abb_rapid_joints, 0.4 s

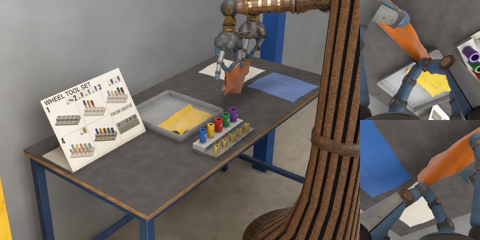R joints 64 60 -110 124 54 -93 52, 493 -213 210, 0 -1 -100, 98 21 0, 0, tips 0 5 177, 116 0 177, 0 18 176, -115 0 177. L joints -91 68 108 114 -62 -84 -16, 493 -14 211, 0 0 -100, -98 -20 0, 0, tips 0 10 177, 116 0 177, 0 -8 177, -116 0 177. Torso joints 601. Base. Camera -778 1902 1166, 56 -69 -47, -78 -63 0
T_ROB_R: MoveAbsJ [64.0,60.0,-109.6,124.1,54.3,-92.7,52.3], vmax, fine, tool0;
T_ROB_R: g_MoveTo 0.0;
T_ROB_R: Set_thumb [0.0,4.5,176.6];
T_ROB_R: Set_index [115.7,0.0,177.2];
T_ROB_R: Set_middle [0.2,17.6,175.7];
T_ROB_R: Set_ring [-115.0,0.4,176.8];
T_ROB_L: MoveAbsJ [-90.9,68.3,108.2,114.0,-62.4,-83.5,-16.4], vmax, fine, tool0;
T_ROB_L: g_MoveTo 0.0;
T_ROB_L: Set_thumb [0.0,10.0,177.4];
T_ROB_L: Set_index [116.0,0.1,176.7];
T_ROB_L: Set_middle [-0.2,-7.8,176.5];
T_ROB_L: Set_ring [-115.9,-0.1,177.2];
Set_torso [600.8];
Set_base [0.0,0.0,0.0];

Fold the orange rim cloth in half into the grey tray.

T_ROB_R: MoveAbsJ [64.2,59.9,-110.0,123.9,53.9,-92.4,52.2], vmax, fine, tool0;
T_ROB_R: Set_thumb [0.0,24.1,162.6];
T_ROB_R: Set_index [115.7,0.0,177.3];
T_ROB_R: Set_middle [0.2,-10.0,157.3];
T_ROB_R: Set_ring [-115.1,0.3,176.7];
T_ROB_L: MoveAbsJ [-91.0,68.2,108.5,113.9,-62.1,-83.3,-16.4], vmax, fine, tool0;
T_ROB_L: Set_thumb [0.0,-10.8,163.1];
T_ROB_L: Set_index [116.0,0.1,176.6];
T_ROB_L: Set_middle [-0.2,22.2,153.1];
T_ROB_L: Set_ring [-115.7,-0.1,177.4];
Set_base [0.1,0.0,0.0];
